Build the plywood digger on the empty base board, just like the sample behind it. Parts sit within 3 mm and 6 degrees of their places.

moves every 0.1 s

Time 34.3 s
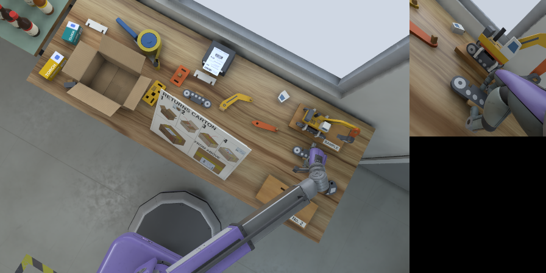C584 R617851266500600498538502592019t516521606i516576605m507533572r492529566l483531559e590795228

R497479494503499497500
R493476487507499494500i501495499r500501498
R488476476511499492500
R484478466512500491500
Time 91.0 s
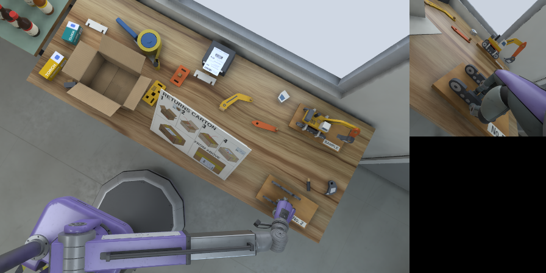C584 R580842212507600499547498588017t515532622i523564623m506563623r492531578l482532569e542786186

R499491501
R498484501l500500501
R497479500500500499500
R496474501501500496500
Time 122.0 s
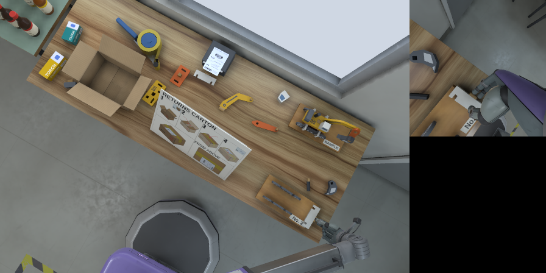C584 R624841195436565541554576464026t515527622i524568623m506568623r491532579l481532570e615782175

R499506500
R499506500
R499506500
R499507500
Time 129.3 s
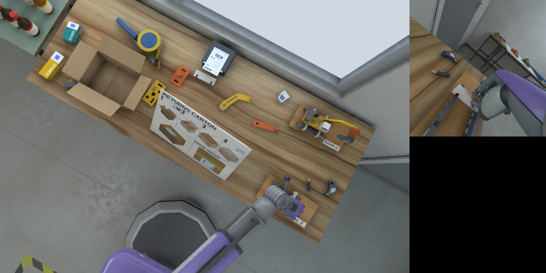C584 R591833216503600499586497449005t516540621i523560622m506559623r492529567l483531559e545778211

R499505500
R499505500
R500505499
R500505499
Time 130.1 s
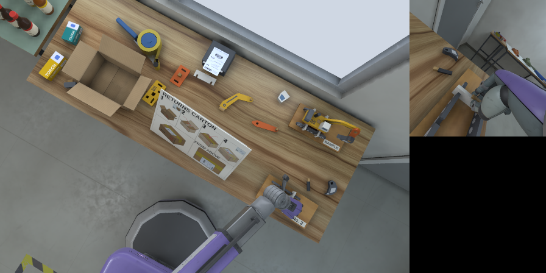C584 R591837216503600499586497449005t516540621i523560622m507559623r492529567l483531559e545782211

R500503499
R500502499
R499501499
hold
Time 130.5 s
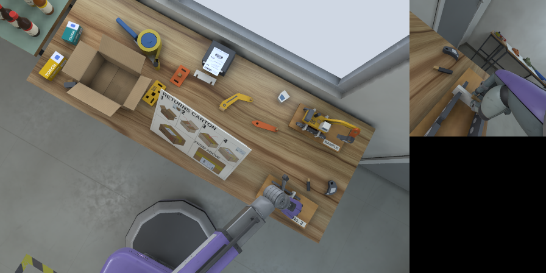C584 R591838216503600499586497449005t516540621i523560622m507559623r492529567l483531559e545783211

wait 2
Rt500503499i500499500m500498499r500500499
Rt499500500i499500500m500499500r500500499l499500500
Rt500499500i500501500m500501500r499500500l499500500
Rt500499500r499500500l501500500
Rt500499500i500501501m500501500r501500500l501500500
Rt500499500i500502501m500502500r501500500
Rt500497500i500503501m500503500
Rt500496500m500503500r499500503l500500502
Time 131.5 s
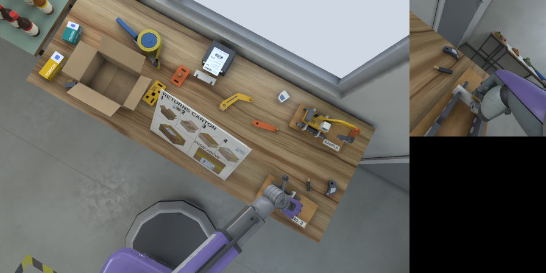C584 R591838216503600499586497449011t515536621i523563623m507562623r493529567l483531559e545783211

Rt500496500r499500505
Rt500497501r499500506l500500506
Rt500498501r500502507l500501509
Rl500501508
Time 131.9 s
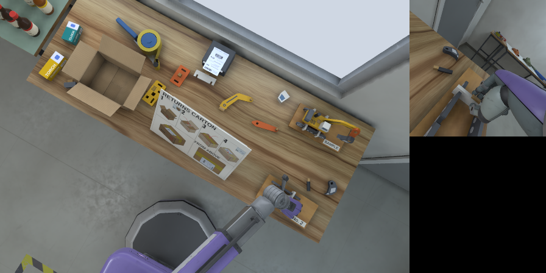C584 R591838216503600499586497449016t515532622i523564623m507563623r492530575l482531567e545783211

Rt500499500r500501503
Rr500500501
Rl500501502
R500498499
R500493499
R499487500
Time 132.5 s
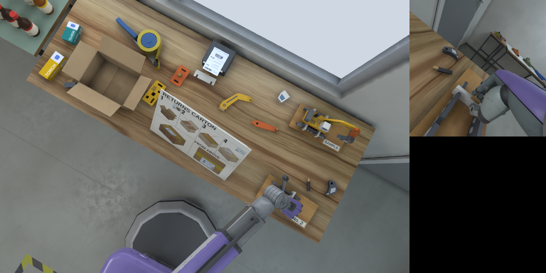C584 R591837216503600499586497449017t515532622i523564623m507563623r492531578l482532570e545782211

R499481500501501500500
R499476501503503498500
R500473504507507493500
R500471509511511488500
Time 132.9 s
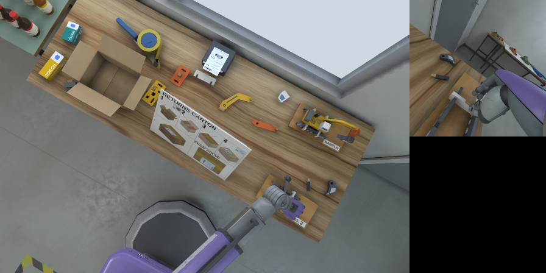C584 R591828217508600504583496445017t515532622i523564623m507563623r492531578l482532570e543775211

R501474515513513486500
R502477519515514485500
R505481523516514485500
R506483527517514486500
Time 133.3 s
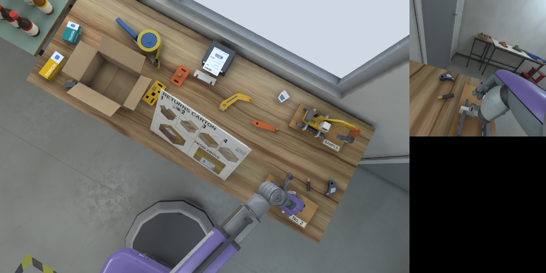C584 R593818225530593520570493429017t515532622i523564623m507563623r492531578l482532570e538771215

R507485532518514489500
R508485535518515492500
R510486539517515496500
R512486542516514499500
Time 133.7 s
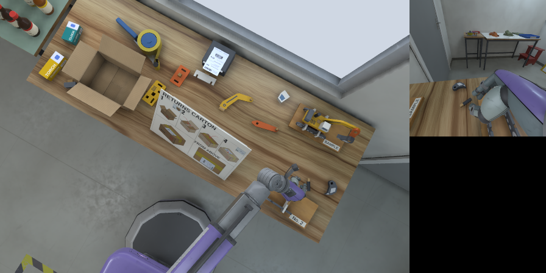C584 R597812240547582534553505415017t515532622i523564623m507563623r492531578l482532570e539768227

R513487544513514504500
R514487545511513507500
R514488545510511509500
R513488541508509508500
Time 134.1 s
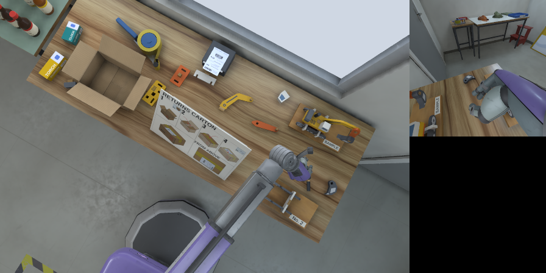C584 R602807259547580538534524409017t515532622i523564623m507563623r492531578l482532570e550761246

R509491531506506506500
R506493521504504503500
R502496509
hold
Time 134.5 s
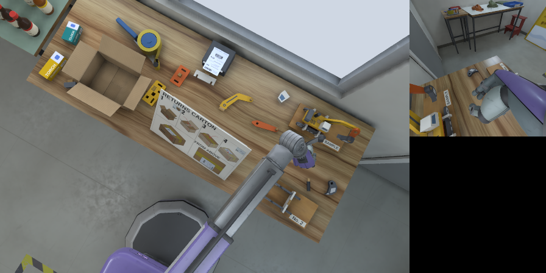C584 R605804269545580540526530408017t515532622i523564623m507563623r492531578l482532570e556756255

hold
R500499499
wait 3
R500499498
hold
hold
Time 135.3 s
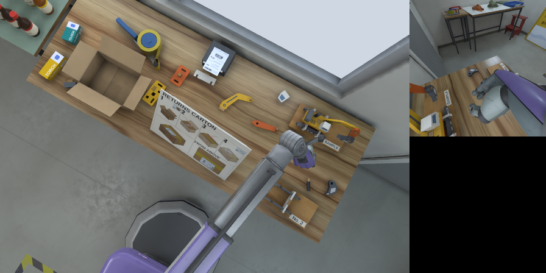C584 R605804269545580540527531409017t515532622i523564623m507563623r492531578l482532570e556756255

hold
Rt500499500i501502500m499500500
Rt500490502i500512501m499493496
Rt500476503i498526500m498483486
Rt500469501i495532496m499478476
Rt500471498i495527495m501483472
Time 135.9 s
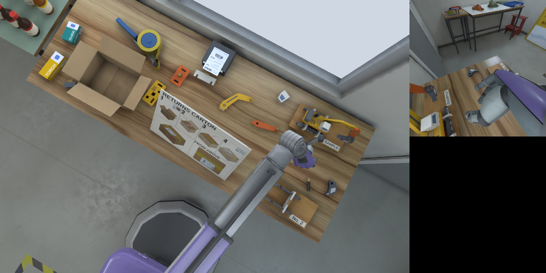C584 R605804269545580540527531409042t515510625i521588623m505547610r492531578l482532570e556756255

Rt500480497i494515496m501490479
Rt500489498m501495488
Rm500498494
hold
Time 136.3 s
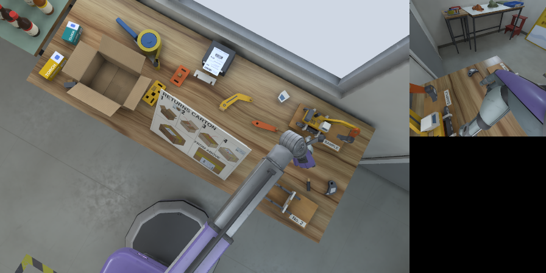C584 R605804269545580540527531409064t515491622i516603619m506536588r492531578l482532570e556756255

Rm500500499 B500502500
B502506500
B504513500
B506520500
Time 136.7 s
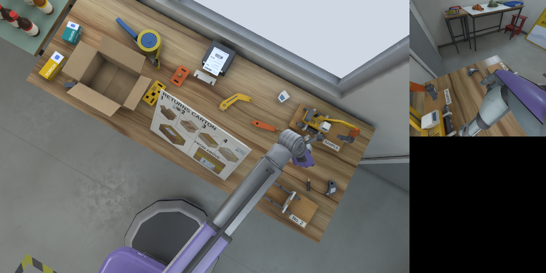C584 R603804271545580540527531409065t515490622i516603619m506536587r492531578l482532570e554756257

B507527500
B509534500
B511541501
B513546501
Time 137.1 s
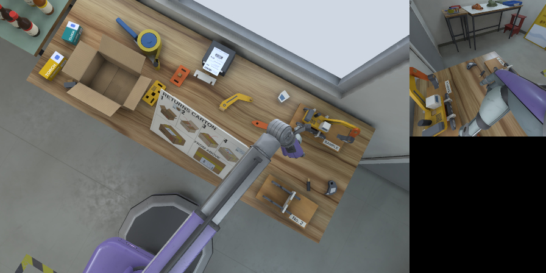C584 R593804281545580540527531409065t515490622i516603619m506536587r492531578l482532570e543756267

R498499500 B514550500
B515555500
B516559501
B517563501
